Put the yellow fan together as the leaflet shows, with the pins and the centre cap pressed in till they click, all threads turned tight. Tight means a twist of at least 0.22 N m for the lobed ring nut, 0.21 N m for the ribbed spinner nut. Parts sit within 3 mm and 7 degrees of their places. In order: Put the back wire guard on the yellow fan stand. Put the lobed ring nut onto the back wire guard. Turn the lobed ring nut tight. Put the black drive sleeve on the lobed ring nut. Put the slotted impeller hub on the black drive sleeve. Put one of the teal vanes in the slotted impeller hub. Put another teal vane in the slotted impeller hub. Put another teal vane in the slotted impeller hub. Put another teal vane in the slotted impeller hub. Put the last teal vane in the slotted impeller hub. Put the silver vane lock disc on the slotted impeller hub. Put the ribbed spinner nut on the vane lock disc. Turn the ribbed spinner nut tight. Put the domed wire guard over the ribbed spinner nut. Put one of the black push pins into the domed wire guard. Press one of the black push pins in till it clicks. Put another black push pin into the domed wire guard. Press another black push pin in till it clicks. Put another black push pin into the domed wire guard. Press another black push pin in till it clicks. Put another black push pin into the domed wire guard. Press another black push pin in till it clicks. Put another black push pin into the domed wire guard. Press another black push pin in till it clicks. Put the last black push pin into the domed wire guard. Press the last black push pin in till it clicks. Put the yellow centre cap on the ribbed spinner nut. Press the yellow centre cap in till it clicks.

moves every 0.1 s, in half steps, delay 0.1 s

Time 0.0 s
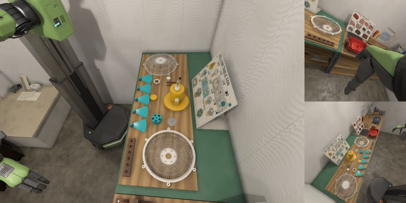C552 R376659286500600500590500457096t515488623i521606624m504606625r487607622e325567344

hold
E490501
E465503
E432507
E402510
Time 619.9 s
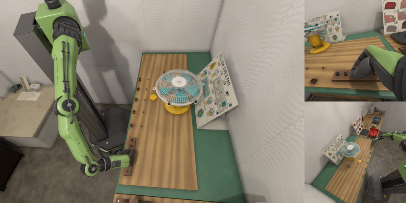C552 R455710328519571568597499474001t515535625i516559626m506544567r490542559e398634350

hold
R500500500500500500500
hold
R498504500502502498500
R498506500502504496500
R498508500502506494500
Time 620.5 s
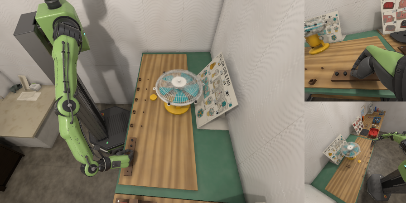C552 R455711327521570568596498473001t515535625i516559626m506544567r490542559e398635350

R500506500502504492500
R498506502502504494500
R500506502502504494500
hold
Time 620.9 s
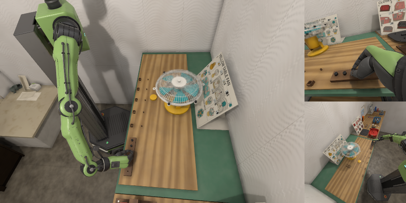C552 R455712327526568568595494469001t515535625i516559626m506544567r490542559e398639353

R500502502
hold
hold
R498504500500502500500
R500506500
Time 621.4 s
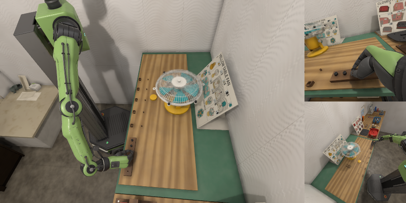C552 R455713328528568568595493469001t515535625i516559626m506544567r490542559e399640353

R500508500500504500500
R500506500
R500506500500502500500
R500506500500502500500
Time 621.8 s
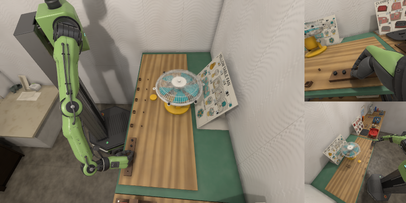C552 R455714328529568567594493466001t515535625i516559626m506544567r490542559e399641354

hold
hold
Rr500500501
Rt500505498m500500501
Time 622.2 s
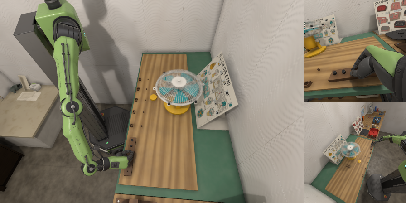C552 R455715328530568567594493465001t516535625i516559626m506544567r490542559e398642354

R500502502t500504499i500496499
Rt500501500i500499500m500499500r500500499
Rt500499500i500501500m500500499r500500499
Rt500497500i500502500
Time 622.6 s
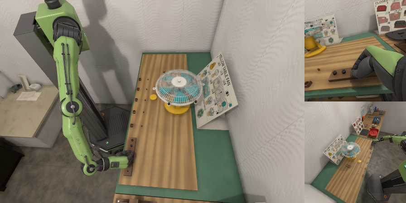C552 R455715328530568567594493465001t516536625i516560627m506544568r490542560e398642354

Rt500496500i500503499
Rt500494500i500504499
Rt499491500i499505499m500499503r500499503
Rt498491500m500498504r500499505
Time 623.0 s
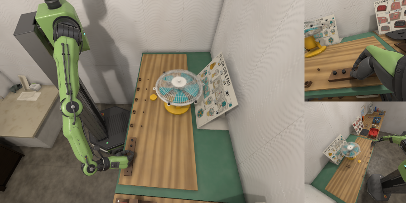C552 R455715328530568567594493465006t517533624i516563626m506544567r490542559e398642354

Rt497492500i499501500m500499504r500499505
Rm500499503r500500504
R500498500m500500502r500500502
R500490500500496500500t497496501m500500502
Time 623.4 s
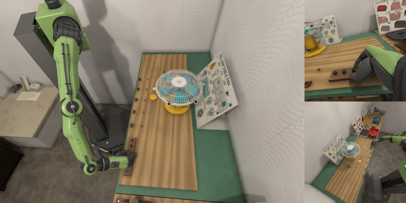C552 R455715328530568567594493466012t516527624i515566626m506542571r490540565e398642354

R502480500498490500500t498500501
R504476500492484500500t500503500m500501502
R502476500488480502500t501504500
R502480502486478502500t501503500
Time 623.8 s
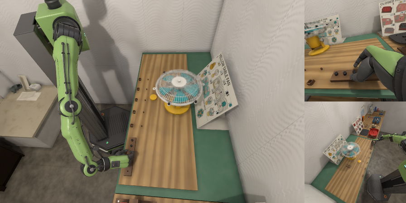C552 R455712328524570567596492474013t514526625i515566626m506543573r490540566e399639352

R504482502484478502500
R502488502486482502500
R500490502490486502500
R500494502
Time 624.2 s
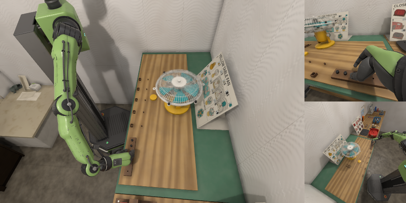C552 R455709328514577562599492489011t515528625i515566626m506543574r490540566e399632349

hold
R500500500500500500500
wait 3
R502496502496494498500
R502494502490488496500
